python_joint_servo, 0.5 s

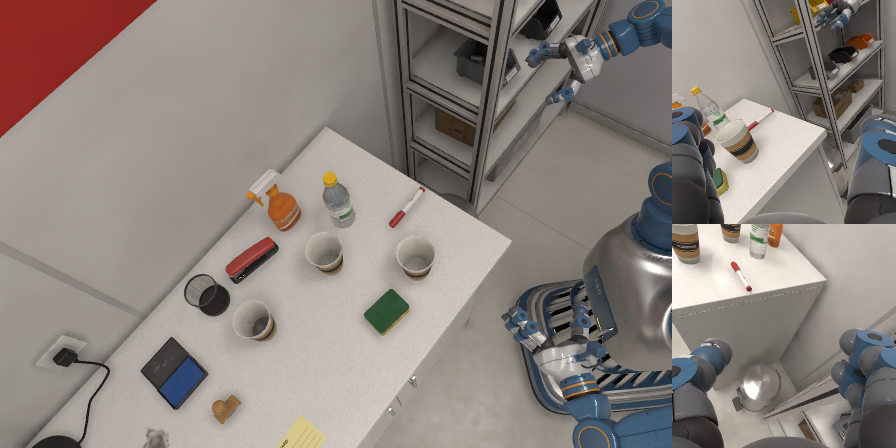R joints 73 -27 4 126 66 63 -33, 298 -426 1128, 89 8 -45, 19 -96 22, 80, tips 0 -52 117, 15 51 118, -15 51 118. L joints -2 14 -20 109 69 88 -55, 431 117 1129, 11 -99 -7, -94 -8 -32, 115, tips 0 72 116, 15 -71 117, -15 -71 117. Torso joints 70. Camera 685 332 2076, 12 -44 -89, -98 8 -17
right.servo_j([1.275, -0.471, 0.066, 2.196, 1.158, 1.108, -0.581])
right.gripper.move(0.080)
right.move_thumb(0.000, -0.052, 0.117)
right.move_index(0.015, 0.051, 0.118)
right.move_middle(-0.015, 0.051, 0.118)
left.servo_j([-0.043, 0.238, -0.349, 1.898, 1.197, 1.532, -0.954])
left.gripper.move(0.115)
left.move_thumb(0.000, 0.072, 0.116)
left.move_index(0.015, -0.071, 0.117)
left.move_middle(-0.015, -0.071, 0.117)
torso.move(0.070)

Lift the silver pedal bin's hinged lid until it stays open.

right.servo_j([1.298, -0.276, 0.462, 2.141, 0.889, 0.734, -0.383])
right.move_thumb(0.000, -0.052, 0.116)
left.servo_j([-0.043, 0.238, -0.349, 1.897, 1.196, 1.533, -0.954])
